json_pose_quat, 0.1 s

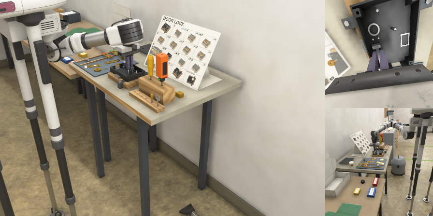R 629 27 935, -1 0 -100, -100 -1 1, 7. Base. Camera -283 -1424 1691, 53 68 -51, 79 -62 0
{"arm": {"position": [0.629, 0.027, 0.935], "rotation": [0.004, 0.712, -0.702, -0.002], "gripper": 0.007}, "base": [0.000, 0.000, 0.000]}

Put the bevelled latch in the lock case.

{"arm": {"position": [0.628, 0.026, 0.928], "rotation": [0.003, 0.712, -0.703, -0.003], "gripper": 0.000}}
